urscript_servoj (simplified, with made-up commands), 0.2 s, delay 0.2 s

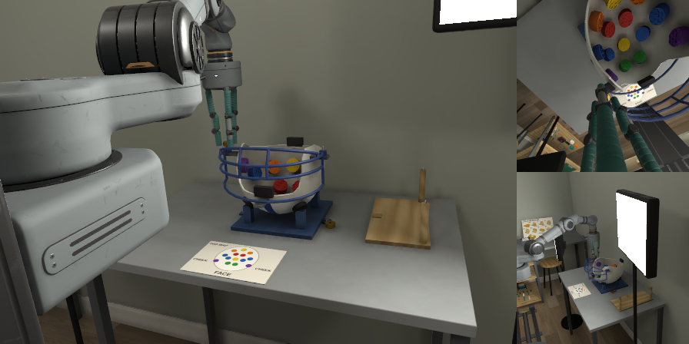R joints 14 -33 62 43 -26 89 -20, 691 121 230, 0 0 -100, 21 -98 0, 33. Torso joints 833. Base. Camera -197 -344 437, 88 38 -29, 38 -92 -7
servoj([0.2514, -0.5737, 1.0869, 0.7484, -0.4573, 1.5548, -0.3434])
rq_move(190)
set_torso([0.833])
set_base([0.000, 0.000, 0.0000])

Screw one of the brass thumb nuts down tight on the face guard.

servoj([0.2223, -0.5360, 1.0687, 0.7871, -0.4442, 1.5266, -1.1996])
